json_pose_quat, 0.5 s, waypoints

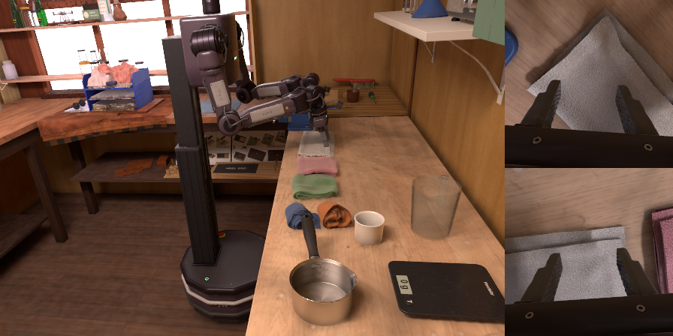R 506 -94 942, 24 5 -97, -12 -99 -8, 58. L 474 114 945, 12 7 -99, 58 -81 1, 59. Base. Camera 406 -1594 1514, -13 90 -42, 99 11 -7
{"right": {"position": [0.506, -0.094, 0.942], "rotation": [0.032, -0.990, 0.066, -0.119], "gripper": 0.058}, "left": {"position": [0.474, 0.114, 0.945], "rotation": [0.016, -0.949, -0.307, -0.068], "gripper": 0.059}, "base": [0.000, 0.000, 0.000]}

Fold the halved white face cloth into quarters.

{"right": {"position": [0.514, -0.086, 0.941], "rotation": [0.037, -0.967, -0.225, -0.117]}, "left": {"position": [0.450, 0.111, 0.945], "rotation": [0.024, -0.971, -0.212, -0.107]}}
